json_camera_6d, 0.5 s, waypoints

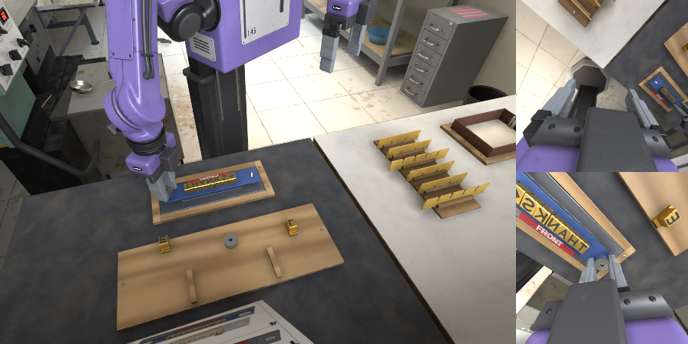R -197 37 651, 2 70 71, -31 68 -66, 26. L 177 -246 654, 1 70 71, -68 53 -51, 94. Base. Camera 526, -1 -70 -71
{"right": {"position": [-0.197, 0.037, 0.651], "rotation": [0.951, 0.208, -0.227, -0.307, 0.681, -0.665], "gripper": 0.026}, "left": {"position": [0.177, -0.246, 0.654], "rotation": [0.733, 0.478, -0.484, -0.680, 0.528, -0.509], "gripper": 0.094}, "base": [0.000, 0.000, 0.000]}

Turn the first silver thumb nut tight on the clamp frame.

{"right": {"position": [-0.197, 0.037, 0.651], "rotation": [-0.110, 0.709, -0.696, -0.994, -0.069, 0.087], "gripper": 0.016}, "left": {"position": [0.177, -0.246, 0.654], "rotation": [0.733, 0.478, -0.484, -0.680, 0.527, -0.509], "gripper": 0.094}, "base": [0.000, 0.000, 0.000]}
